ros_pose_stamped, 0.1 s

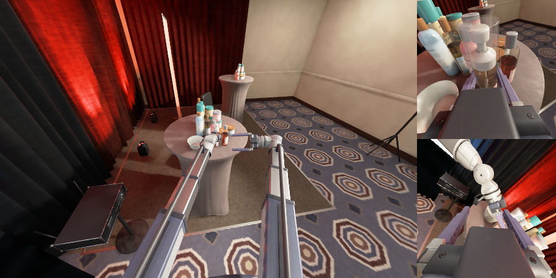R 700 -278 176, 31 94 -15, 78 -16 61, 80. L 885 -207 115, 84 -35 -40, -40 -92 -4, 44. Camera 49 -16 690, 80 -13 -58, -16 -99 0
right_pose: {position: {x: 0.6999, y: -0.2785, z: 0.1758}, orientation: {x: -0.435, y: -0.620, z: -0.625, w: 0.190}}
right_gripper: {position: 0.0800}
left_pose: {position: {x: 0.8852, y: -0.2073, z: 0.1153}, orientation: {x: 0.818, y: -0.181, z: 0.538, w: 0.097}}
left_gripper: {position: 0.0441}

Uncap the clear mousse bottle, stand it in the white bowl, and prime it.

right_pose: {position: {x: 0.6999, y: -0.2778, z: 0.1763}, orientation: {x: -0.435, y: -0.620, z: -0.625, w: 0.190}}
left_pose: {position: {x: 0.8551, y: -0.1980, z: 0.1264}, orientation: {x: 0.791, y: -0.233, z: 0.560, w: 0.077}}
left_gripper: {position: 0.0381}
